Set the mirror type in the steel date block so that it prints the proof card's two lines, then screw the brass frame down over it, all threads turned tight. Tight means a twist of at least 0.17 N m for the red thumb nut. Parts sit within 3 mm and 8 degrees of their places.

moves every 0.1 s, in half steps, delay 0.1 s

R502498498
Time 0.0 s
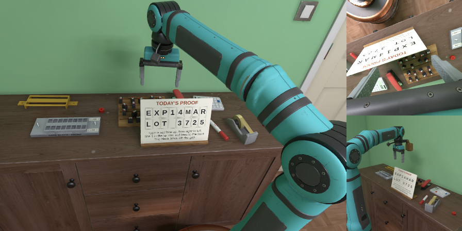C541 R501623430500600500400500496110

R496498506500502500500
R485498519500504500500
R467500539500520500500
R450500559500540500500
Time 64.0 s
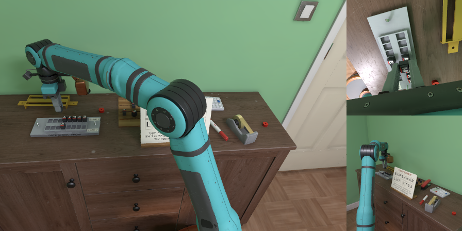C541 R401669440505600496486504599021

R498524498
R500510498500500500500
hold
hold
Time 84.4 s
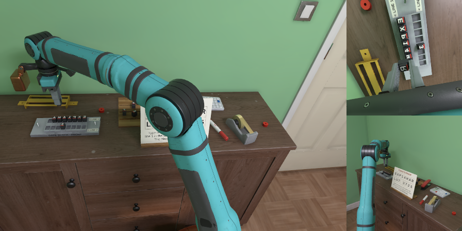C541 R401662444505600497515496401021

R468560483
R487546490
R499526496
hold
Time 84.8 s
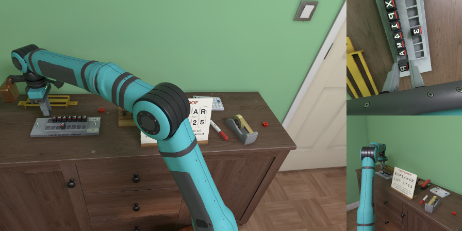C541 R390672439505600497514496401021

R502500498
hold
hold
R502500498
R502504498
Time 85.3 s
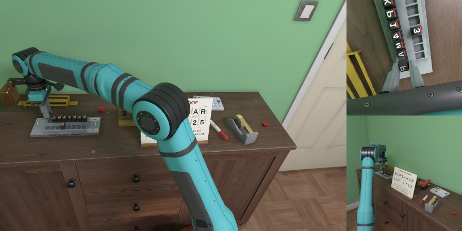C541 R390675438505600497514496401021

R502508498
R502510498
R502510498
R502510498
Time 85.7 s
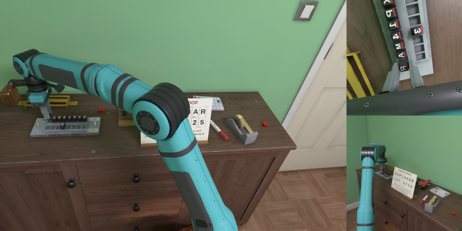C541 R390677438505600497514496401021

R500510498
R500510498
R500510498
R502510498
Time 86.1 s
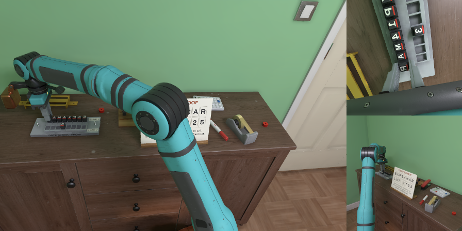C541 R390679438505600497514496401021

R502506500
R500502500
R500498502
R498498502
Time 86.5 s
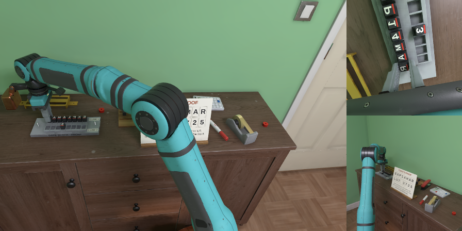C541 R390681439505600497514496401021

R500500500502500502500
R502502498503500505500
R502506498505500509500
R505506497507500509500
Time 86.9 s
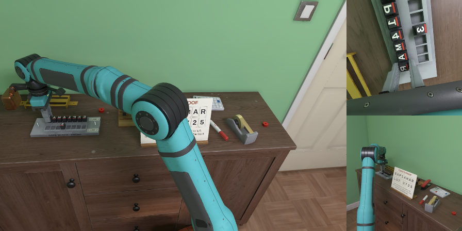C541 R390681439504600498514497401021

hold
hold
hold
hold
R502496498500500500510
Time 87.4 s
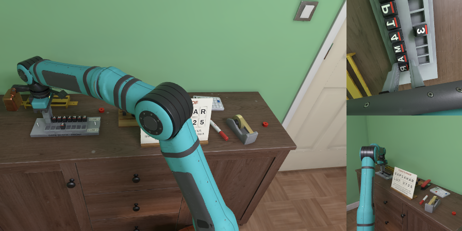C541 R390682438500600500514500401021

hold
hold
hold
R500490498
R500472498
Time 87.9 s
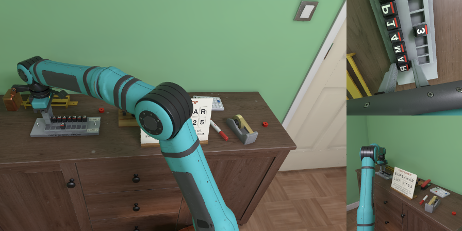C541 R390682438500600500514500401031

R508444499500502500500
R524412501498508500500
R550396505496518497500
R583400511492530497500
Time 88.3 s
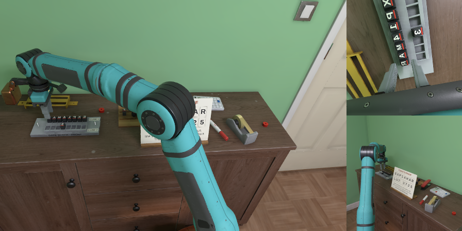C541 R392673439501600499512499401031

R613424513491542493500
R633450517488548491500
R642472516488552490500
R644486517489552489500
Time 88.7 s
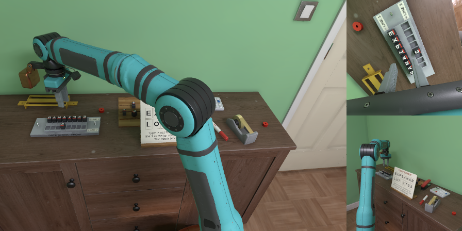C541 R411661441503600493487494401031

R645492516490552488500
R645494517490552486500
R646496518491552486500
R645496518491550484500
